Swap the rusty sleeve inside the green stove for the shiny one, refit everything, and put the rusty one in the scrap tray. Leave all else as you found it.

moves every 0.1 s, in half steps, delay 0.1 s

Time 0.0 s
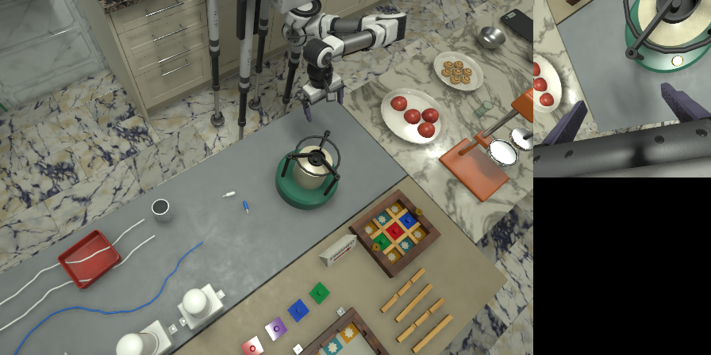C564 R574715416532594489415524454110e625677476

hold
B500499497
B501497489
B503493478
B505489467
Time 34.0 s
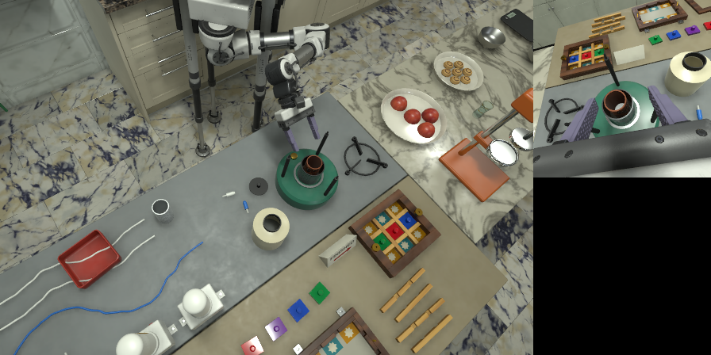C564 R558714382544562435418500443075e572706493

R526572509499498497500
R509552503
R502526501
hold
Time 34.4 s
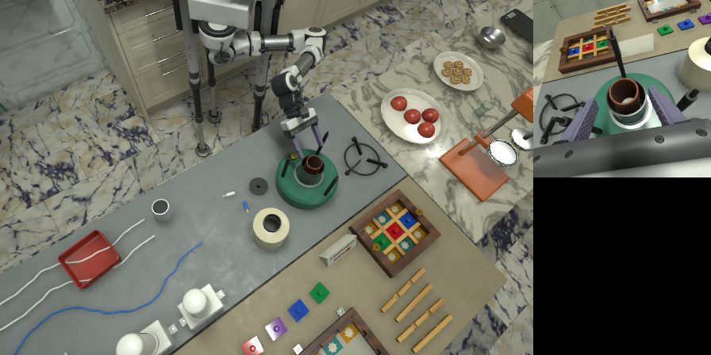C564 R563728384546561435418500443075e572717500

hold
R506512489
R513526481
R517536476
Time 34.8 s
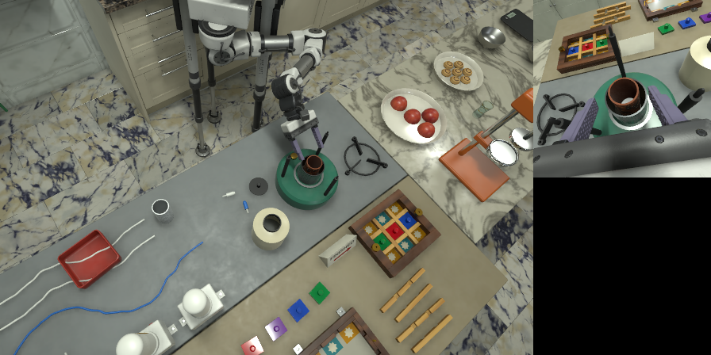C564 R564730383546561435418500443075e572718500

R517536474
R514530477
R510520484
R505510493
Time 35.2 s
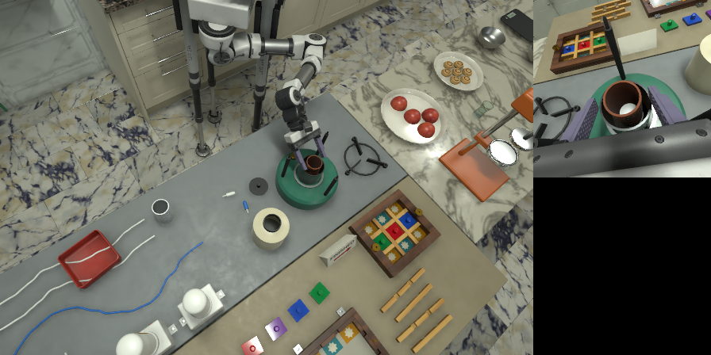C564 R567737378546561435418500443075e572722497

hold
R500500500
R500500500500500500468
hold
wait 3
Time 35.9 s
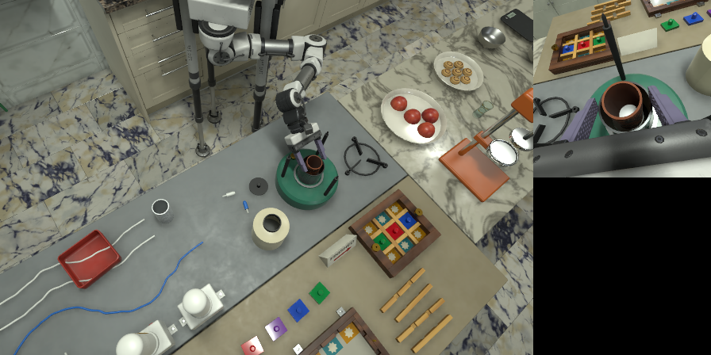C564 R567737377546561435418500443069e573723497

hold
hold
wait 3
R500478500
R500452500
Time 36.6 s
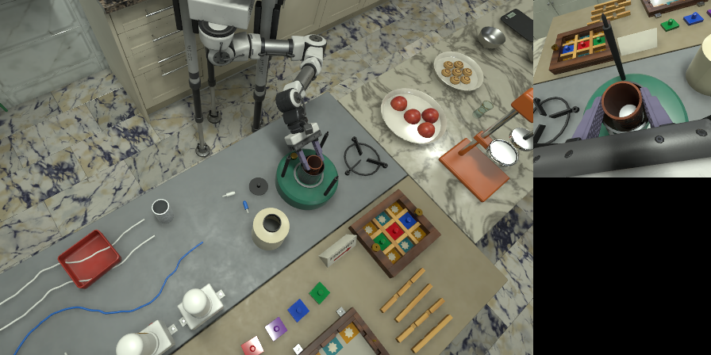C564 R567737377546561435418500443053e573723497

R500422500
R500400500e499438489
R496388499e497430484
R492386497e495432479
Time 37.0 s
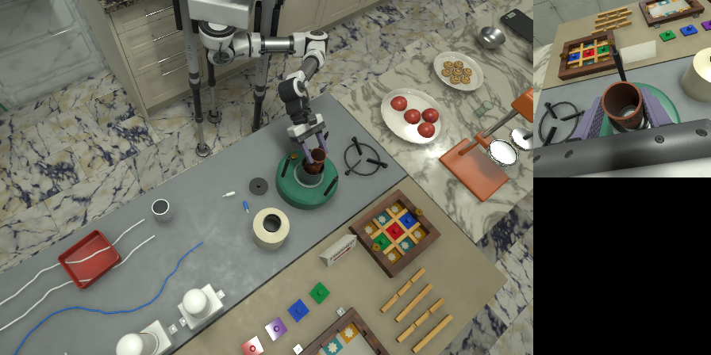C564 R567722377546561435418500443053e573714495

R478392490498504499500e492436474
R458402481498508499500
R432424470500512500500
R411450463500516500500
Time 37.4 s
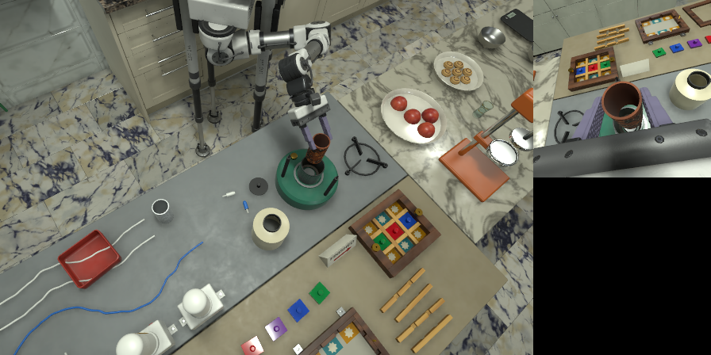C564 R563699375544561434417500445053e571700489

R399478457500518500500
R395496455500518500500
R393512455500520500500
R393522455498520499500
